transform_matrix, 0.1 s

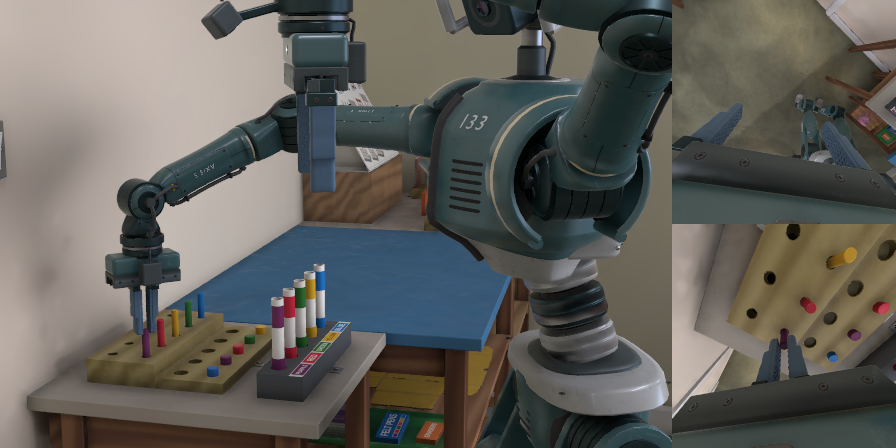R 567 -304 86, 1 1 -100, -92 -39 -1, 11. L 358 402 436, 0 0 -100, 0 -100 0, 110. Base. Camera 451 1312 563, -12 -97 -19, -99 12 -1
right matrix: 0.389 -0.921 0.011 0.567 -0.921 -0.389 0.006 -0.304 -0.002 -0.012 -1.000 0.086; gripper: 0.011
left matrix: 1.000 0.000 0.000 0.358 0.000 -1.000 0.000 0.402 0.000 0.000 -1.000 0.436; gripper: 0.110
base: 0.000 0.000 0.000

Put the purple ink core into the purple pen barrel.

right matrix: 0.389 -0.921 0.011 0.567 -0.921 -0.389 0.007 -0.304 -0.002 -0.013 -1.000 0.118; gripper: 0.007
